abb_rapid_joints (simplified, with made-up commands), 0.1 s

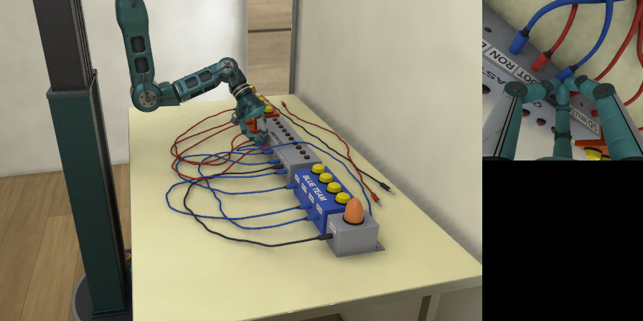R joints -6 -5 114 -41 -83 -98, 434 -35 835, 33 2 -95, -28 96 -8, 0, tips 0 -10 149, 9 5 152, 1 -1 145. Torso joints 704. Base. Camera 122 -1321 1417, 17 88 -45, 98 -19 -1
MoveAbsJ [-6.3,-5.0,113.8,-40.6,-83.0,-98.3], v10, fine, tool0;
g_MoveTo 0.0;
Set_thumb [0.0,-10.4,149.2];
Set_index [9.5,5.5,152.2];
Set_middle [1.3,-0.7,145.1];
Set_torso [704.1];
Set_base [0.0,0.0,0.0];

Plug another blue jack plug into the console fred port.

MoveAbsJ [-6.2,-3.8,111.8,-40.6,-83.1,-97.9], v80, fine, tool0;
g_MoveTo 3.7;
Set_thumb [0.0,0.6,143.3];
Set_index [-12.0,-7.0,137.2];
Set_middle [7.8,-4.7,139.7];
Set_base [-0.2,0.0,0.0];
